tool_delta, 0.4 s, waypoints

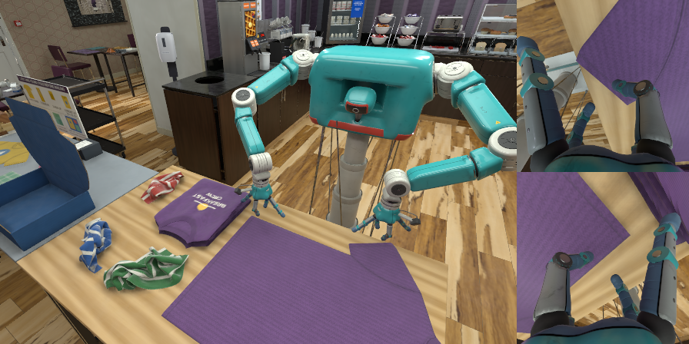R -4 713 816, 0 100 0, 52 0 85, 40, tips 0 -27 124, 90 0 114, 0 26 123, -95 0 110. L 415 716 687, 0 100 1, 1 1 -100, 39, tips 0 26 123, 95 0 110, 0 -26 123, -95 0 110. Base. Camera 1590, -1 55 84, 100 2 0

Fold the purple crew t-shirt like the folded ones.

R499498505500500500501t500500500i505500496m500500500r498500498 L502504504t500500500i501500499m500500501r499500499 B500500500
